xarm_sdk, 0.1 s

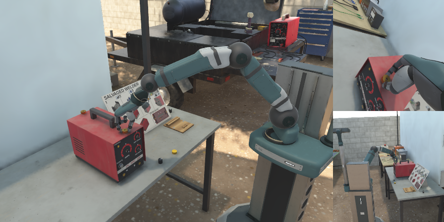R 588 -423 244, 4 3 -100, 72 -70 1, 7, tips 10 32 123, 16 64 125, 7 45 62. Base. Camera 1055 421 816, -57 -68 -46, -76 65 -2
arm.set_servo_cartesian([588.5, -423.5, 243.7, 179.4, -2.9, 45.9])
arm.set_gripper_position(61)
arm.move_thumb(10.5, 32.4, 123.4)
arm.move_index(16.1, 63.7, 124.9)
arm.move_middle(6.9, 44.8, 62.5)
base.move(0.0, 0.0, 0.0)

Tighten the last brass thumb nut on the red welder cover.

arm.set_servo_cartesian([585.8, -425.3, 244.6, 179.6, -4.9, 43.0])
arm.set_gripper_position(0)
arm.move_thumb(24.1, 73.2, 100.5)
arm.move_index(23.9, 24.1, 102.4)
arm.move_middle(6.9, 44.8, 62.4)
